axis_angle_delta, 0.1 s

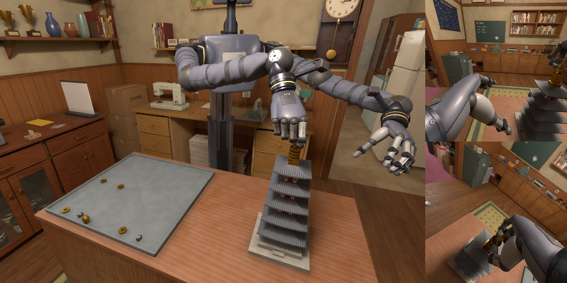R 742 -62 343, 6 16 -99, 93 -38 0, 11, tips 17 29 107, 18 64 108, 6 45 62, -10 42 56, -22 42 51. L 787 145 293, 3 -70 -71, -93 24 -28, 96, tips 15 12 123, 21 -106 124, 4 -106 125, -13 -107 122, -28 -104 102. Base. Camera 1151 -387 580, -88 23 -42, 26 97 -1

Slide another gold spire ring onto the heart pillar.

right position: 0.0 0.0 -0.8; rotation: -0.17 -0.97 -0.19 0.1; gripper: 0.0; thumb: 0.0 0.3 -0.1; index: 0.1 -0.5 -0.2; middle: 0.0 0.0 0.0; ring: 0.0 0.0 0.0; little: 0.0 0.0 0.0
left position: 0.0 0.0 0.0
base: 0.0 0.0 0.0
